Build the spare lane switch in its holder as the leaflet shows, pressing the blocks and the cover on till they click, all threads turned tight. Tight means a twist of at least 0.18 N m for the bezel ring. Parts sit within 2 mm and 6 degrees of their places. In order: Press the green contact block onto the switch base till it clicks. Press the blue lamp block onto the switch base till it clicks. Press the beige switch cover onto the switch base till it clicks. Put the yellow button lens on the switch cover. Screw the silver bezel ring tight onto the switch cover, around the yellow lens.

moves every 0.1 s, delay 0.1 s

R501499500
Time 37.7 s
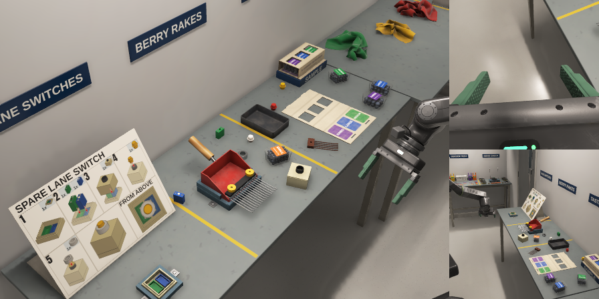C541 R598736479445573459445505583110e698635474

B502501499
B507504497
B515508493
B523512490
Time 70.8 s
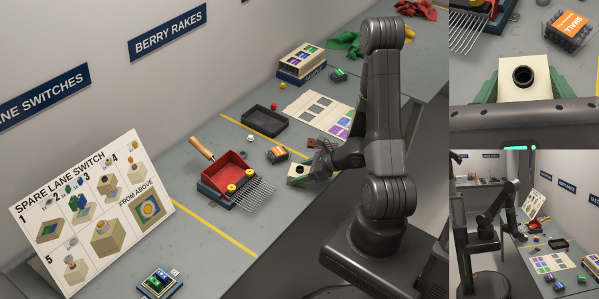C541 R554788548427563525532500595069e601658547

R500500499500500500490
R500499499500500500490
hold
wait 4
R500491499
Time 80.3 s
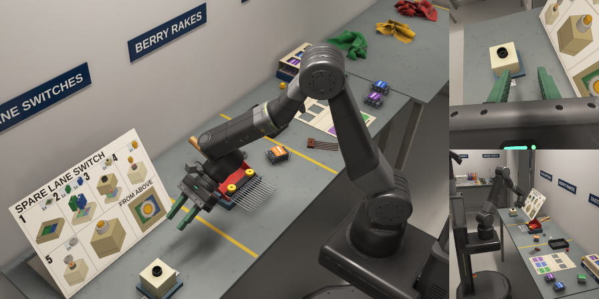C541 R461757471437558449438502579038e551647486

R522487548499510502500
R521490550499511501500
R521492551499511501500
R520494551500511501500
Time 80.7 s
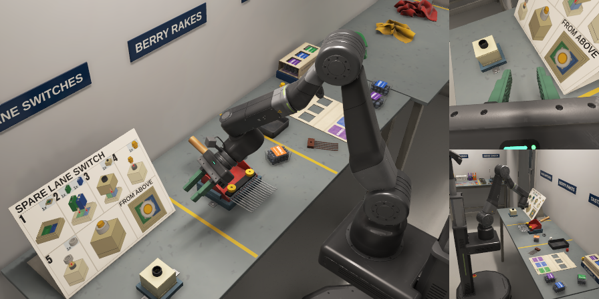C541 R471752493428556459452502588038e562642493

R520496551500512501500
R520497551500512501500
R521498551501512501500
R521499552501512500500
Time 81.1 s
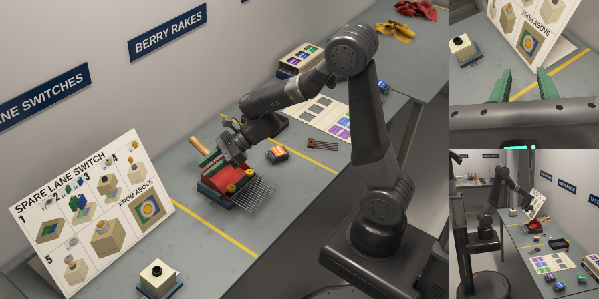C541 R480751515421555472468502595038e569641500

R520500552500512500500
R520500552500512500500
R521500551501513500500
R522501551501513500500
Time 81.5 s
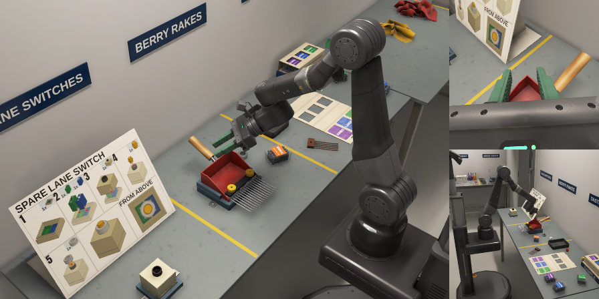C541 R488751539417555487486501599038e574641506

R523501551500513500500
R523501551500513500500
R523501551501513500500
R523502550501513499500
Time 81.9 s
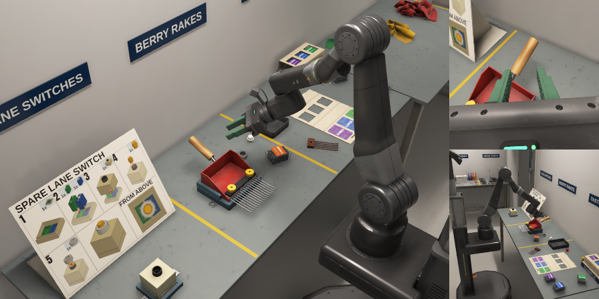C541 R498751562416555504505501600038e578642513

R523502550500512499500
R524503550500513500500
R525503550500513500500
R525503549500513500500
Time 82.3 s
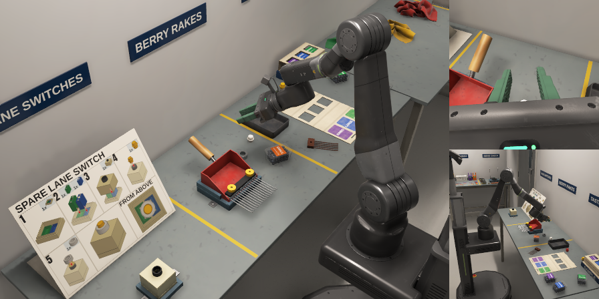C541 R509753584419555519524501597038e581644521

R525503550501513500500
R526504550501513499500
R526504549500513499500
R526504548500513500500
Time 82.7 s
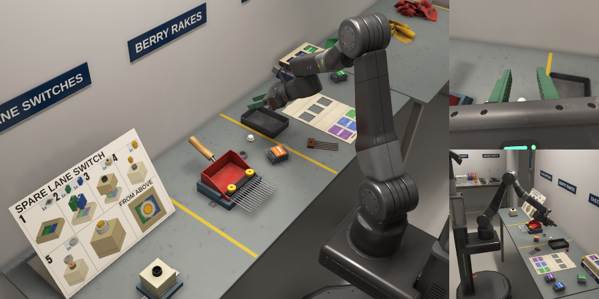C541 R520755607424556534542501591038e583648529

R526505548500513500500
R527505548501512500500
R527505548501512500500
R527506547501512500500
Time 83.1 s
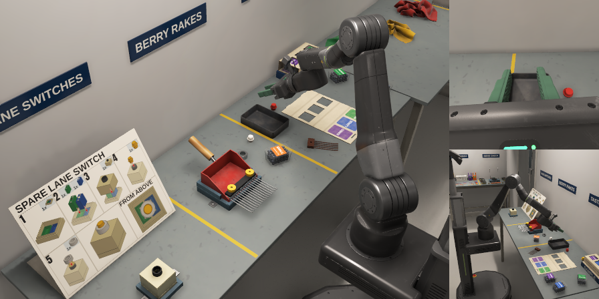C541 R532757629432556548558501581038e586653538

R527506547501512500500
R527506547501512500500
R527506547501512500500
R528507546501512500500
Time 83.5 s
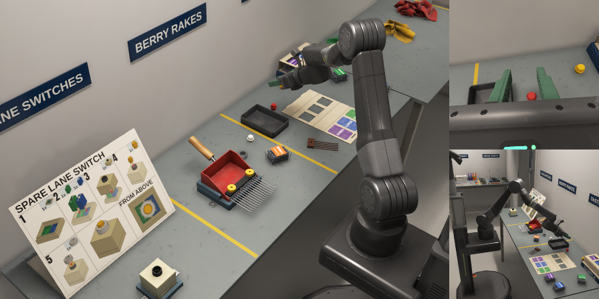C541 R544760650441555559572501570038e588660548

R528508545502512501500
R527509545503512501500
R525511543502511501500
R518516535502508501500
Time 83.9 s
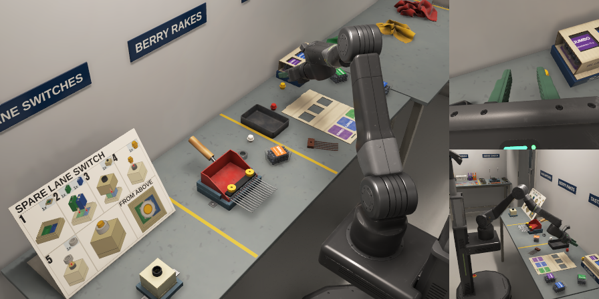C541 R556765671452553570583500556038e590669558

R511519526502506500500
R504517516
R498512508
R498506502
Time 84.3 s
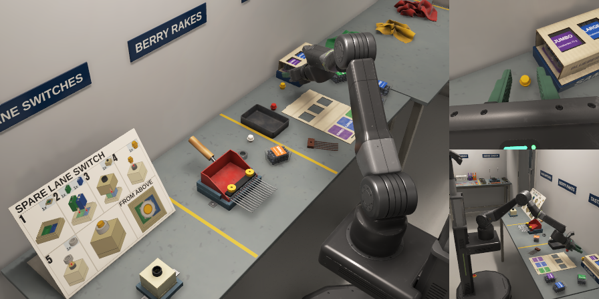C541 R560773682457552574586500550038e590680566

hold
R500499498
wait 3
R499499498
R499499497
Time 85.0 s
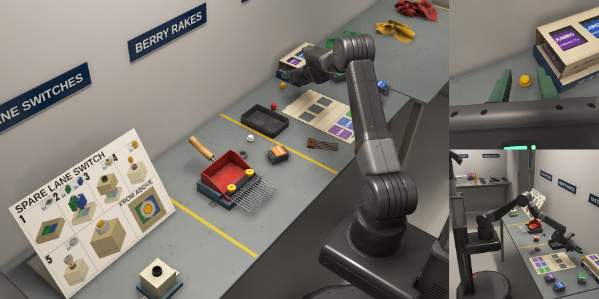C541 R560774682457552574587500550038e590681567

hold
hold
R498506502
R496515505
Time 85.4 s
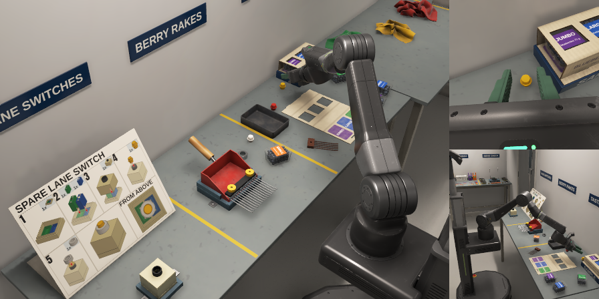C541 R559774681457552574587500550038e590681567

R494523509
R494525510
R495522508
R497514506
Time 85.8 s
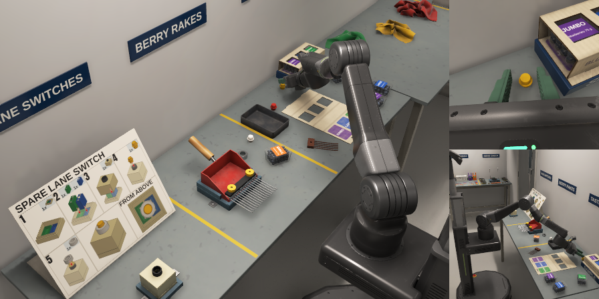C541 R557783685457552574586500550038e588690571

R499506502
hold
hold
R500499499500500500462
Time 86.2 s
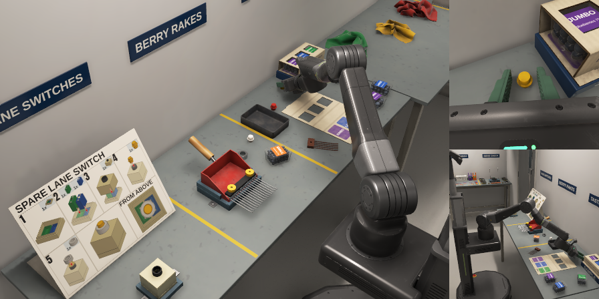C541 R556788687457552574586500550038e588694573

hold
hold
hold
hold
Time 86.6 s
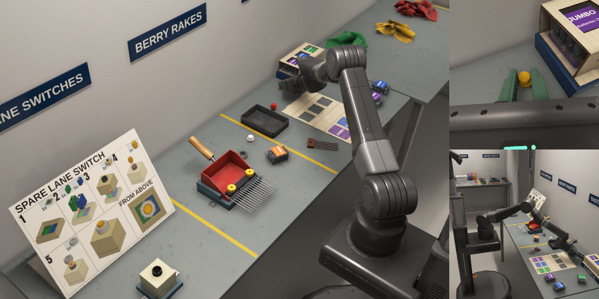C541 R556788687457552574586500550019e588694573

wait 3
R500490498
R498480497
R492470492500498500500
R484464486500496500500
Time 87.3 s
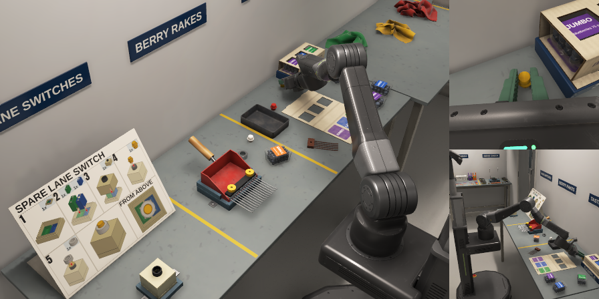C541 R556784687457552574586500550018e587691572

R474466477500493500500
R466472469499491500500
R463477464499490500500
R462479462500489500500
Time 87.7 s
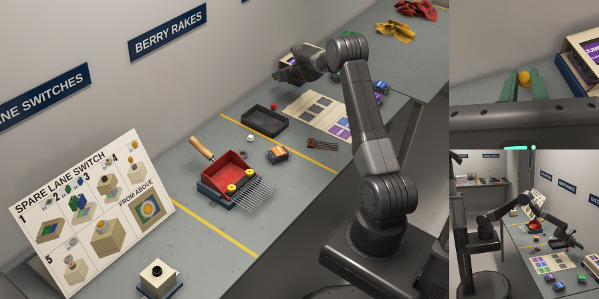C541 R545770678450552569581500558018e584679564

R462481461500488500500
R462482460500488500500
R462483459500488500500
R463484459500487500500
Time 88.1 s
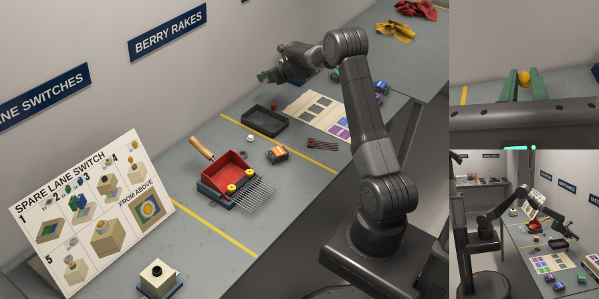C541 R528762661439552560570500571018e580670555

R463484458500487500500
R464485457500487500500
R464486457500487500500
R464486457500487501500
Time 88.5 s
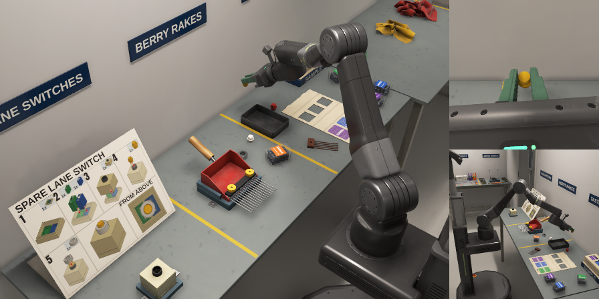C541 R512756643429552547556500583018e576663547

R465486456500487501500
R466487455500487500500
R467488454500487500500
R467489454500486501500
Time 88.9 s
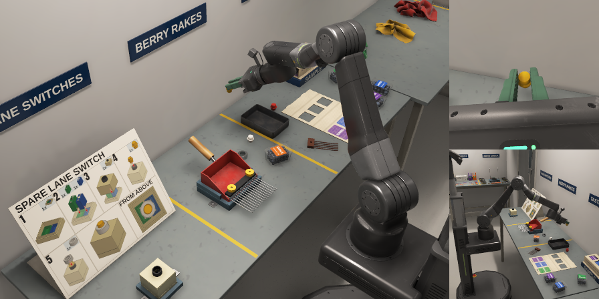C541 R496750624421552533538500592018e572658539

R468489453500486501500
R469490452500487501500
R471491451500487501500
R473492450500486500500
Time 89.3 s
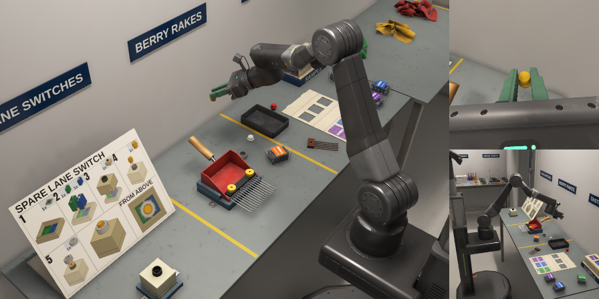C541 R482746604416551517519500598018e568654531

R474494449500486500500
R475495448500486501500
R478497447500485501500
R480498447500485500500
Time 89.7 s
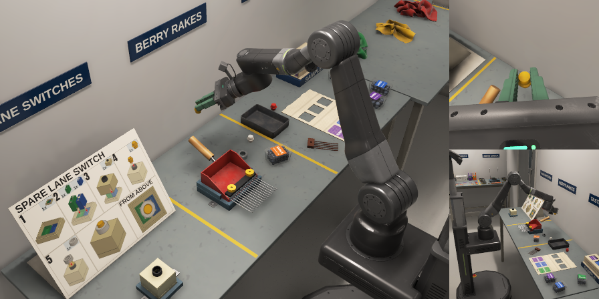C541 R470743582414551499498500600018e564652524

R482500446500485500500
R484502445500485500500
R487503444500485500500
R489505444500486500500
